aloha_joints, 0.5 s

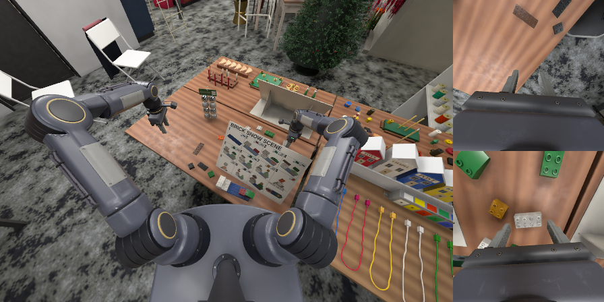R joints 28 69 14 54 -39 56 -71, 600 -390 50, 0 -1 -100, 94 -35 0, 78. L joints 24 44 24 75 -40 67 -81, 560 317 232, 0 0 -100, -100 4 0, 42. Torso joints 576. Base. Head 0 58. Camera 43 0 835, 53 0 -85, 0 -100 0
[0.416, 0.776, 0.421, 1.312, -0.703, 1.163, -1.410, 0.38, 0.485, 1.206, 0.245, 0.935, -0.687, 0.974, -1.239, 0.71, 0.576, 0.000, 0.000, 0.000, -0.001, 1.013]

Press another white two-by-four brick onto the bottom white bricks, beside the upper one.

[0.417, 0.777, 0.421, 1.312, -0.703, 1.162, -1.410, 0.38, 0.504, 1.278, 0.266, 0.889, -0.725, 0.955, -1.235, 0.35, 0.576, 0.000, 0.000, 0.000, 0.000, 1.011]
